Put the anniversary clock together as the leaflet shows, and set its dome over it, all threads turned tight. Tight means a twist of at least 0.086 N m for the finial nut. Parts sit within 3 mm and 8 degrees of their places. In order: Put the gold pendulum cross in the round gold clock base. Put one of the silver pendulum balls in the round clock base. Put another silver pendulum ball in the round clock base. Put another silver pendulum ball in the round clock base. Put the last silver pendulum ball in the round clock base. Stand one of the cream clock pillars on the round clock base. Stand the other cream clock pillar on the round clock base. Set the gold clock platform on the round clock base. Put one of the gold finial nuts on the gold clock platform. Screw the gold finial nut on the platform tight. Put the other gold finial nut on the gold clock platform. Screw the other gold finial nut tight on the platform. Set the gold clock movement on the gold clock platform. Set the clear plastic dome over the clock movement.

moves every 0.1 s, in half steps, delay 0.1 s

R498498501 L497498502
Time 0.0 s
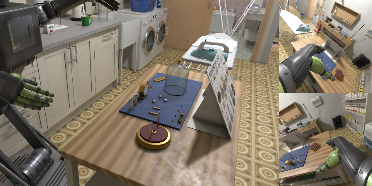C529 R428590411563551559570499428096t515488623i521606624m504606625r487607622l472604602e348633420 L467536512548553431420495440096t515512623i521394624m504394625r487393622l472396602e432531601

B503499498
B512496492
B525491484
B536487477
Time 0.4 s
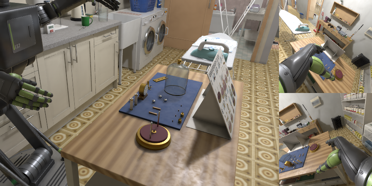C529 R428590409564550558568498427096t515488623i521606624m504606625r487607622l472604602e349633419 L468535509548553430419495441096t515512623i521394624m504394625r487393622l472396602e435531599

B545484472
B549482468
B551481466
B550481467
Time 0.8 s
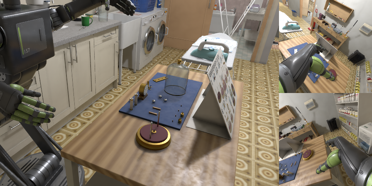C529 R438591389568551553562499421096t515488623i521606624m504606625r487607622l472604602e357633408 L487536486541554426414494449096t515512623i521394624m504394625r487393622l472396602e458531581

B546483471
B539486475
B529490480
R495494508 B518494488
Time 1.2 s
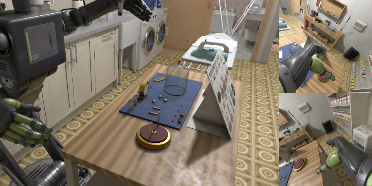C529 R443591370573551547555499416096t515488623i521606624m504606625r487607622l472604602e365633396 L500536462534554423410494456096t515512623i521394624m504394625r487393622l472396602e481531559

hold
hold
hold
hold
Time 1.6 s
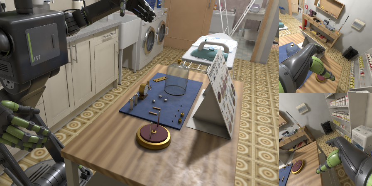C529 R443590368573550546554498416096t515488623i521606624m504606625r487607622l472604602e367633393 L501536460533553422410495457096t515512623i521394624m504394625r487393622l472396602e486531554

hold
hold
hold
hold
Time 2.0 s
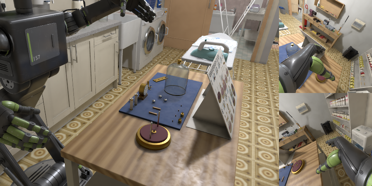C529 R444591367573551546554499416096t515488623i521606624m504606625r487607622l472604602e367633393 L502536459533554422410494457096t515512623i521394624m504394625r487393622l472396602e486531553

hold
L498498504
Ri499500500m500491500r500498500
Ri497500500m500470494r500475500l501490505
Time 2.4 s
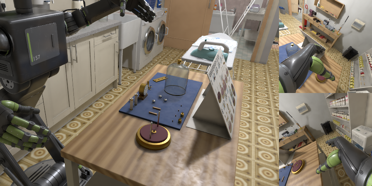C529 R443590368573551546553499416096t515488623i521606624m504606625r487607622l472604602e367633393 L502536459533553422410495457096t515512623i521394624m504394625r487393622l472396602e486531553

Ri495500500m501447474r501445484l504460505
Ri495500500m502448453r502440459l507438484
Rm502468456r503460446l506446457
Rr501486460l503473455
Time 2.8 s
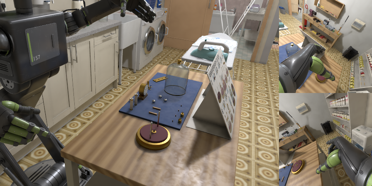C529 R444590368573551546553499416073t515488623i516605624m505548591r489546595l477552600e367633393 L502536459533554422410494457096t515512623i521394624m504394625r487393622l472396602e486531553

Rm501499492r501498482l500496471
Rm500500498l500501492
Rl501500498
Rr500500499l501500498
Rl501500498 Li498500500m500512501r500507501l500501501
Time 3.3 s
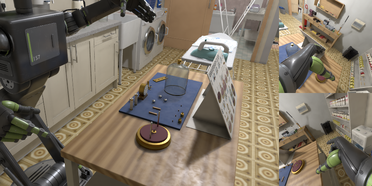C529 R444590368573551546553499416072t515488623i515605624m506544575r490540567l479538562e367633393 L502536459533554422410495457096t515512623i521394624m504394625r487393622l472396602e486531553

Li496500500m500543488r500533498l502518507
Rl500501499 Li495500500m502559464r502562474l505549500
Lm502546454r502556453l507563474
Li498500500m502522464r503533451l505545455
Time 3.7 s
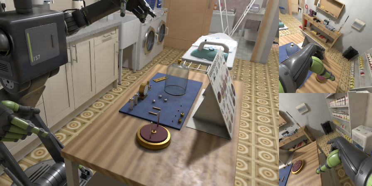C529 R444590368573551546553499416072t515488623i515605624m506544575r490540566l479539560e367633393 L502536459533553422410494457077t515512623i517395624m504446604r487442610l474430609e486531553

Lr502508471l503518458
Lm500502493
Lm500500495l501500496
Lr500499496l501499497
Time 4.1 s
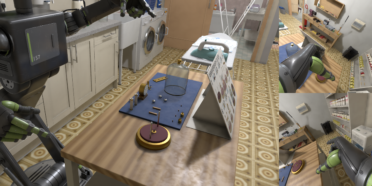C529 R444590368573551546553499416072t515488623i515605624m506544575r490540566l479539559e367633393 L502536459533554422410494457071t515512623i516395624m506457577r490460570l478462562e486531553

L497498502l500499498
L495500499498502504500r500500498l500500498
L490504494495506508500r500500499l500500499
L485510490493508511500e500504504
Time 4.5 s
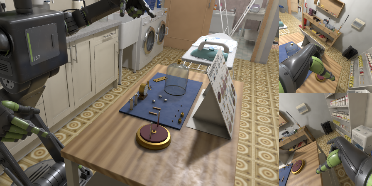C529 R444590368573551546553499416072t515488623i515605624m506544575r490540566l479539559e367633393 L501536458531553421409492459072t515512623i516395624m506456574r490460567l479461560e486532553

L480514486490510518500e500504507
L473514481485514523500e502510508
L466516478482516529500e502512508
L458516476479518536500e503514510
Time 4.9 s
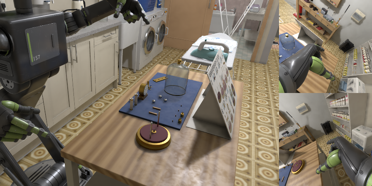C529 R443590368573551546553499416072t515488623i515605624m506544575r490540566l479539559e367633393 L496540454517549415408476468072t515512623i516395624m506456574r490460567l479461559e487533554

L450514474477518539500e503516510
L444510475474520546500e503518512
L436502475472520554500e502518515
L433492477468518561500e503520517
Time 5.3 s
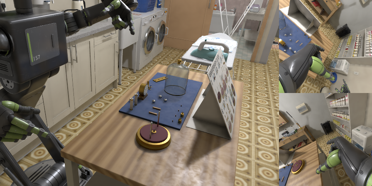C529 R444590368573551546553499416072t515488623i515605624m506544575r490540566l479539559e367633393 L484542447490534406419443487072t515512623i516395624m506456574r490460567l479461559e488536556

L429482482465518567500e503526517
L430468488462518574500e502528520
L433452493462516581500e501526518
L440438501461514588500e501528521
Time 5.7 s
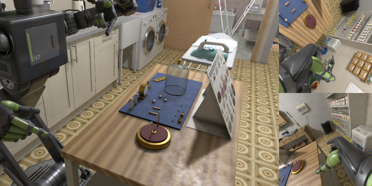C529 R444590368573551546554499416072t515488623i515605624m506544575r490540566l479539559e367633393 L468536443470498405459410515072t515512623i516395624m506456574r490460567l479461559e488541560

L452424510460512593500e499530522
L471412517460510598500e497528523
L492404526461510602500e497530523
L516400535461508607500e495530524
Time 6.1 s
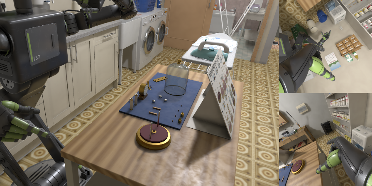C529 R444590368573551546553499416072t515488623i515605624m506544575r490540566l479539559e367633393 L460517445483452414528414542072t515512623i516395624m506456574r490460567l479461559e488546564

L540402544461506611500e494530522
L563412551462504613500
L584428555462504613500
L603444560462502616500
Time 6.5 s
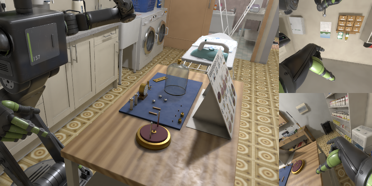C529 R444590368573551546554499416072t515488623i515605624m506544575r490540566l479539559e367633393 L473497455531436430579476556072t515512623i516395624m506456574r490460567l479461559e486552570

L618468565462498616500e488524523
L623494567462496613500
L624522568461494611500
L617544568463490606500
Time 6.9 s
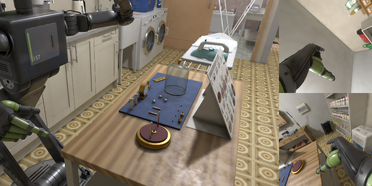C529 R444590368573551546553499416072t515488623i515605624m506544575r490540566l479539559e367633393 L501494469577468445562559552072t515512623i516395624m506456574r490460567l479461559e484557575

L608566569466486604500
L595586567467484601500
R498498501 L578602565469480597500
L558608566473478592500e489518516
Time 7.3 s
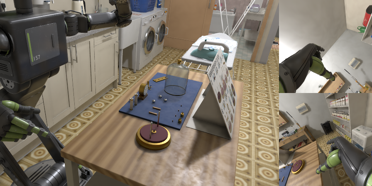C529 R444590368573551546553499416072t515488623i515605624m506544575r490540566l479539559e367633393 L524512484587522455494594535072t515512623i516395624m506456574r490460567l479461559e480561580

L538612564477476586500e488516514
L521612559481474578500
L506606557486472574500
L491600556490472569500
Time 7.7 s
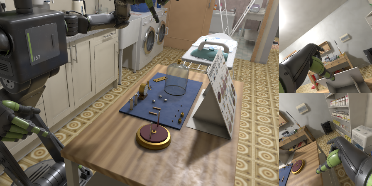C529 R444590368573551546553499416072t515488623i515605624m506544575r490540566l479539559e367633393 L531539497566565462434574513072t515512623i516395624m506456574r490460567l479461559e477564585

L479594552493474562500
L473582549496474556500
L469570546498476548500e491506505
L466560541501478541500
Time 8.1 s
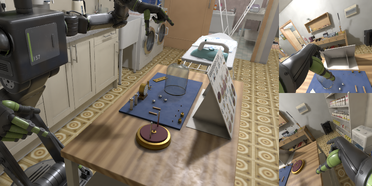C529 R444590368573551546553499416072t515488623i515605624m506544575r490540566l479539559e367633393 L526559509538587469408538494072t515512623i516395624m506456574r490460567l479461559e474565588

L466548537503482536500
L469538530502484531500
L471530526504488526500
L477522520502490520500
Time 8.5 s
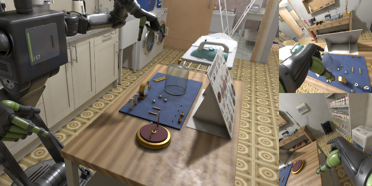C529 R444590368573551546553499416072t515488623i515605624m506544575r490540566l479539559e367633393 L518570517518595474403513481072t515512623i516395624m506456574r490460567l479461559e472565590

L483514515503492512500
L491506508502496508500
L495500503
L497498499
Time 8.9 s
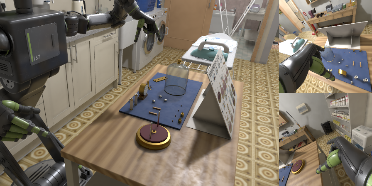C529 R444590368573551546553499416072t515488623i515605624m506544575r490540566l479539559e367633393 L515573519511596476403505477072t515512623i516395624m506456574r490460567l479461559e471565591

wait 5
L497496499
hold
hold
L498498501
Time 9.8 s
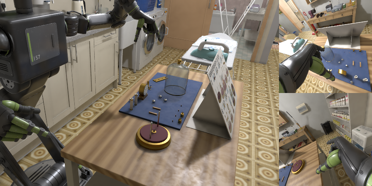C529 R444590368573551546553499416072t515488623i515605624m506544575r490540566l479539559e367633393 L515573519511596476403505477072t515512623i516395624m506456574r490460567l479461559e471565590

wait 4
R517504509t500505502i500490502 L499506505t500490501i499510501
R537510520497500499500 L501516509500502500500t500488501i499511501
R560514530492498498500t500504501i500491501 L503528512500506500500t500487501i500513501
R576518538486498499500t500506500i500495500 L505534516500512500500t500488500i500513500
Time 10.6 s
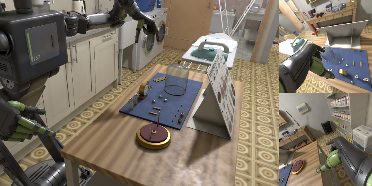C529 R448592370573551545554498416064t515491624i515598625m506544575r490540566l479539559e369633394 L515575520511596476403505477060t515504624i515403625m506456574r490460567l479461559e469565592

R586522542481496500500i500496500 L507538519500518500500t500487500i500513500
R588524546479496496500t500505500i500495500 L507540519500520500500t500487500i500512500
R589526545476496495500t500505500i500495500 L504540519500522500500t500488500i500512500
R588528543475496496500t500506500i500495500 L505536516499522498500t500489500i500512500
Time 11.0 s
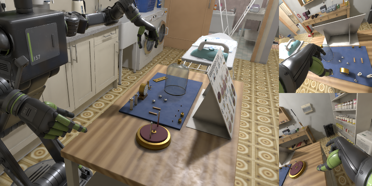C529 R466597379573556541556487418055t515497624i515592625m506544575r490540566l479539559e376635398 L517584524507597475401505489037t515490624i515418625m506456574r490460567l479461559e459564600

R586530542475496496500i500495500 L505534516499522498500t500491500i500512500
R584532541476496495500t500505500i500495500 L504532514500522500500t500491500i500505500
R584538541477496497500t500505500i500495500 L504532514500522500500t500493500i500505500
R582544540477496497500t500505500i500495500e525502515 L504532514500522500500t500497500
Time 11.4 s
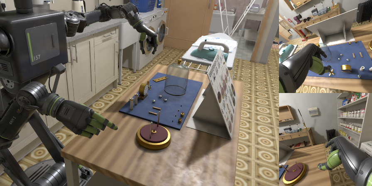C529 R486604388573561532558470425046t515503624i515585625m506544575r490540566l479539559e385637404 L518592527503596474400505506019t515478624i515431625m506457574r490460567l479461559e450560605

R575554537477496497500t500505500i500495500e513500506 L503530512500520500500t500500499i500502500
R565566531482498497500t500505500i500495500e504498500 L502528511500520500500t501493498i501508498m500500499r500500498l500500499
R547576521487498498500t500504500i500495500e495504508 L503528510499522498500t499500500i500501500m500500501r500500499l500501500
R528582511492498498500t500504500i500495500e488510519 L504530511499522498500t500494499i500507498m500500499r500500499l500500499
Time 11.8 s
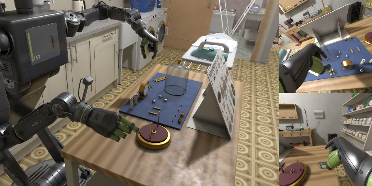C529 R503616396573564524560458432037t515509624i515579625m506544575r490540566l479539559e389637406 L519599530498596474403504522013t515474624i516434625m506457574r490460566l479461559e445558606

R512572505t500504500i500495500e483510519 L503532512500522500500t501488497i502511497m500500497r500500497l500500498
R501550502t500504500i500495500e484504505 L503530512500522500500t500502501i499498501m500500501r500500501l500500501
R496524498t500504500i500495500e489500497 L503532512500522500500t500504502m500500502
R496508498t500504500i500495500e496500498 L502532511500522500500t499508502i498491502m500500502
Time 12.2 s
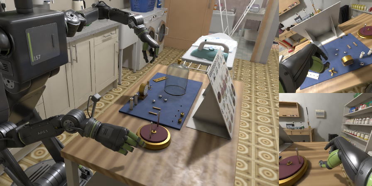C529 R507631398573564523560454435029t515514624i515574626m506544575r490540566l479539559e386639409 L520607533494596474408505538000t516465622i517443623m506457572r490460564l479461558e444557607

Rt500505500i500495500 L503532510500522500500
Rt500505500i500495500 L504534511500522500500
Rt500505500i500495500 L503536512500522500500
Rt500504500i500495500 L503540512500522500500
